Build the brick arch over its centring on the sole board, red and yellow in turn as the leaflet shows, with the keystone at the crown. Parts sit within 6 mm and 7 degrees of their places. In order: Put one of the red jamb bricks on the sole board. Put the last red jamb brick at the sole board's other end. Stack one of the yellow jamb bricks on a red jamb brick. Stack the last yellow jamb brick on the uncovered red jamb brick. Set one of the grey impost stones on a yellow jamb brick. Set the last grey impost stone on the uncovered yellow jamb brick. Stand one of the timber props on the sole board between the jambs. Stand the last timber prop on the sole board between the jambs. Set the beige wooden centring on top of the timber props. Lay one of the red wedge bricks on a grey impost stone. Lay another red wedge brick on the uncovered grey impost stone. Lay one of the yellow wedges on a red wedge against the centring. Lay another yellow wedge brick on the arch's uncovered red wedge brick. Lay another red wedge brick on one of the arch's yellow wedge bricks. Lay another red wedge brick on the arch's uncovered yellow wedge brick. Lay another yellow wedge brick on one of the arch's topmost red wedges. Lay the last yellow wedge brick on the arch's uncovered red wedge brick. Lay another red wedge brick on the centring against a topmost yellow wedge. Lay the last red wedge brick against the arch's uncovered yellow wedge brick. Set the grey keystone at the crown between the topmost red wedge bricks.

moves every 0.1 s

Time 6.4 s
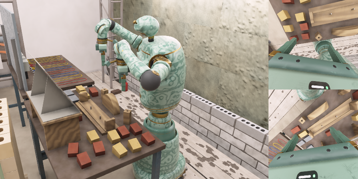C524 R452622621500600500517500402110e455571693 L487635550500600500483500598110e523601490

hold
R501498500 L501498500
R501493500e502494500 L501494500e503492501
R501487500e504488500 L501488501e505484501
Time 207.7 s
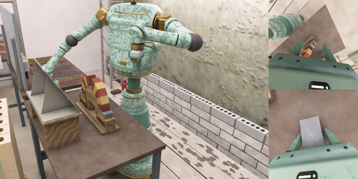C524 R354702637522591465417499444060e385601685 L508612541500600499471499404065e580569545

hold
L500500500
R500501499500500500500
hold
R500501500500500500490
R500500499
R502490498499499500500
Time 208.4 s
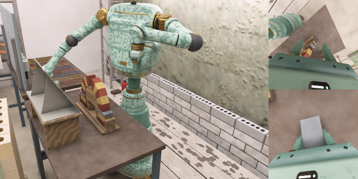C524 R354702637522591465417499445058e385602685 L508612542500600499471499404065e580569545

R505478496498496501500
R511464493495489503500
R520454489492483504500
R526450485489478506500
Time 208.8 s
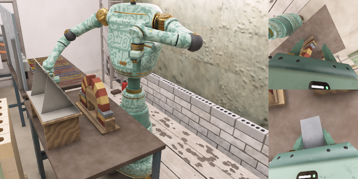C524 R358689634523590463426492433058e380591696 L508612541500600499471499404065e580569545

R528450482487475507500e491470521
R530452480487473508500e494474517
R531454480486472509500e496479514
R533455480485472509500e497482511
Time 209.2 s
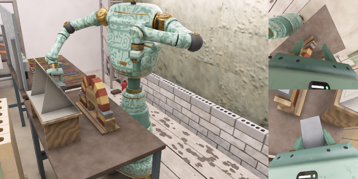C524 R371669626527586457460470414058e377579704 L508612541500600499471499404065e580569545

R534454479484471510500
R534457478484471511500
R534458477483471512500
R534460477482472513500
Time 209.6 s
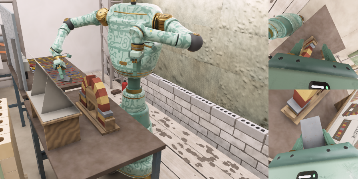C524 R385651616532581451505447416058e377574707 L508612541500600499471499404065e580569545

R533461478482472514500
R533464478482473514500
R534467478482473514500
R533469478481474514500
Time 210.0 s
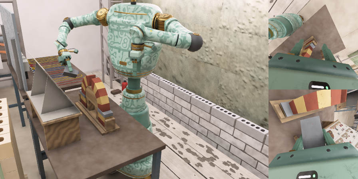C524 R399637606536575444549434443058e376573705 L508612541500600499471499404065e580569545

R533470478481475515500
R532471478481476516500
R533474478480476516500
R533476478479476517500
